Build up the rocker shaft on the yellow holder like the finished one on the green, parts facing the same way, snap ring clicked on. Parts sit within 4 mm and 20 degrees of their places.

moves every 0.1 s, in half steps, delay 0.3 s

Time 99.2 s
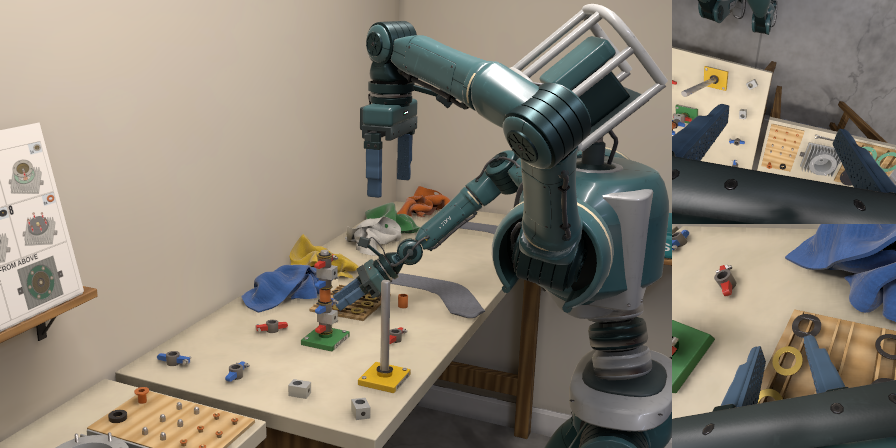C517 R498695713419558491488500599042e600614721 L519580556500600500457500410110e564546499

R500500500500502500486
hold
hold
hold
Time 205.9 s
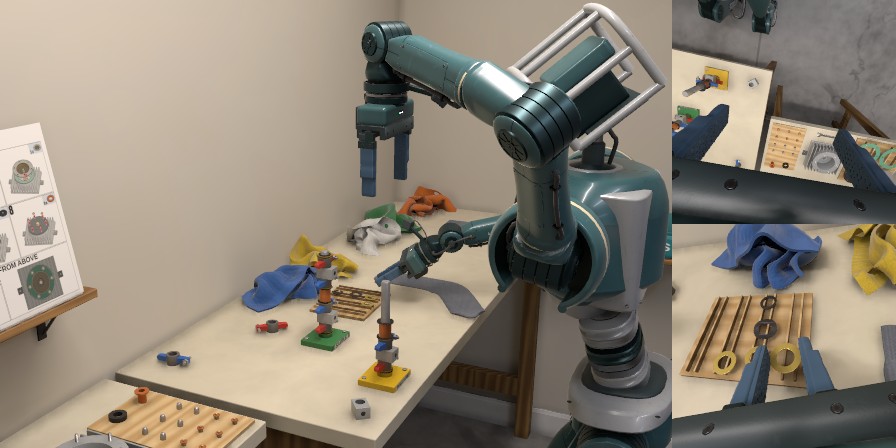C517 R525687737419557511514500599031e640634719 L517580557500600500455500411110e561546499

R498440411500460500500
R498436403502458499500
R497432401500456500500
R497434401500456500500
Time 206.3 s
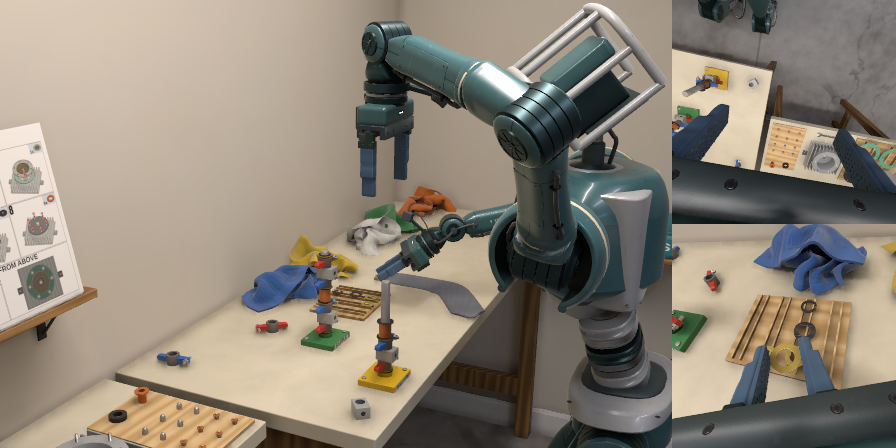C517 R524677722418557493492500600031e642629721 L517580557500600500455500411110e561546499

R499434401500456500500
R499436401500458500500
R499440399500458500500
R498446397500460500500
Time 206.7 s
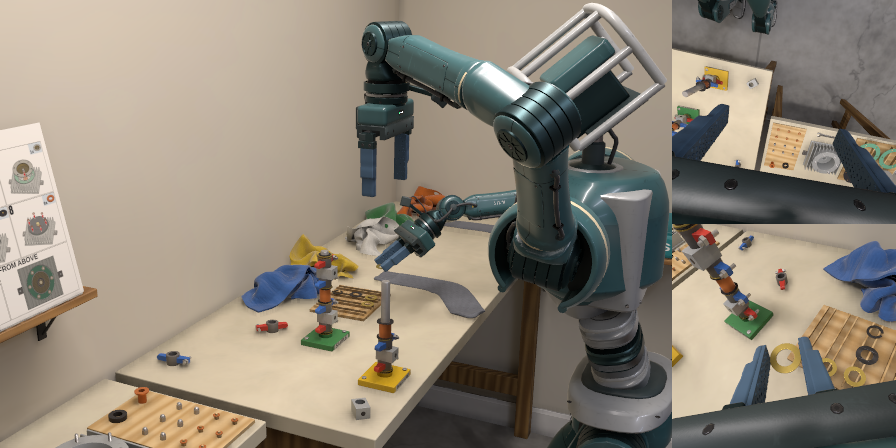C517 R524663701425558468461500592031e640626722 L517580557500600500455500411110e561546499

R499454394500462500500e451502501
R499460392500464500500
R498466388500466500500
R497470387498470501500
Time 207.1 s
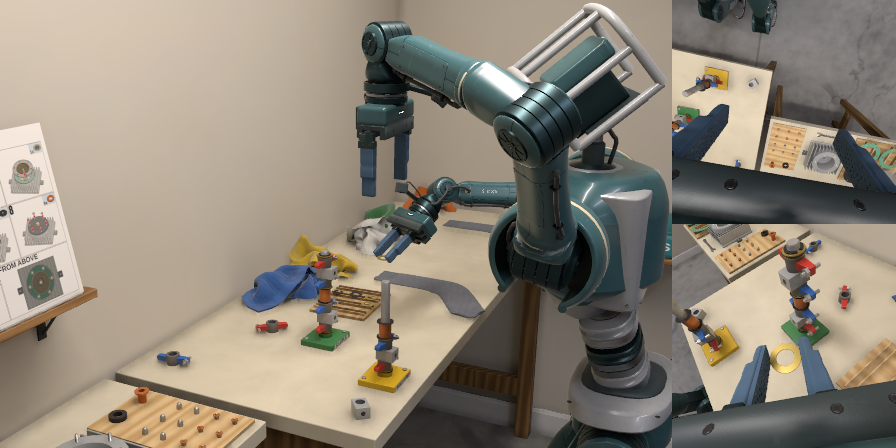C517 R524652679437558448436500577031e631627722 L517580557500600500455500411110e561546499

R499476386500472500500
R500480388500472500500
R499484394500474500500
R499486407500478500500
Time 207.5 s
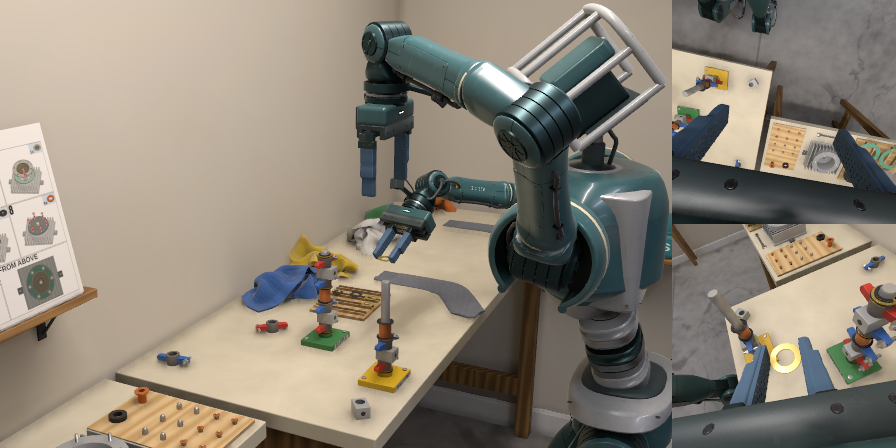C517 R523645656450558435420500560031e617630720 L517580557500600500455500411110e561546499

R499490432500484500500
R499494459500490500500
R499498482
hold
